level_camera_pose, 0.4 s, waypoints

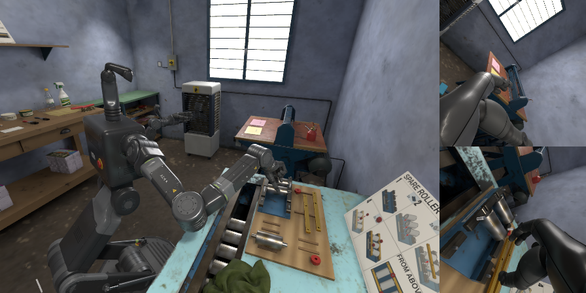R 262 506 727, 48 86 -15, 30 -1 95, 57, tips 15 10 124, 24 83 125, 6 83 125, -10 40 66, -22 39 60. L -198 391 1326, 99 -10 -8, -8 -4 -100, 96, tips 15 12 123, 21 -106 124, 4 -106 125, -13 -107 122, -28 -104 102. Base. Camera 651, 1 42 91, 100 -3 0
R565627432548586485530499595057t500500500i500500500m500500500r500500500l500500500 L450598581599490492492496400096t500500500i500500500m500500500r500500500l500500500 B500500500

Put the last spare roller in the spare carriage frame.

R553627396548586484533500595058r500499499
